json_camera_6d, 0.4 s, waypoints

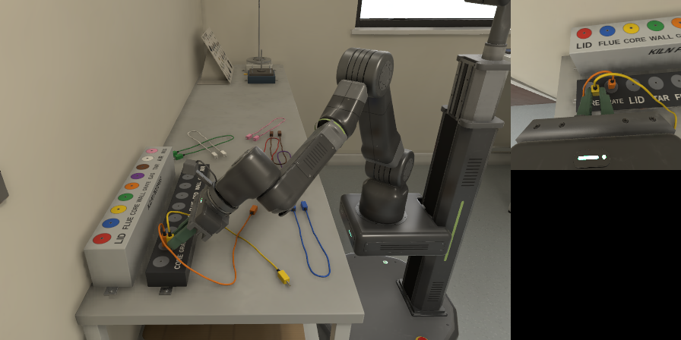R -163 142 770, -71 63 31, -1 -46 89, 13. Base. Camera 567, 0 -89 -46
{"arm": {"position": [-0.163, 0.142, 0.770], "rotation": [-0.702, -0.630, -0.332, -0.011, -0.457, 0.890], "gripper": 0.013}, "base": [0.000, 0.000, 0.000]}

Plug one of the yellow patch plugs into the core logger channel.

{"arm": {"position": [-0.167, 0.148, 0.771], "rotation": [-0.703, -0.630, -0.332, -0.010, -0.457, 0.889], "gripper": 0.000}, "base": [0.000, 0.000, 0.000]}
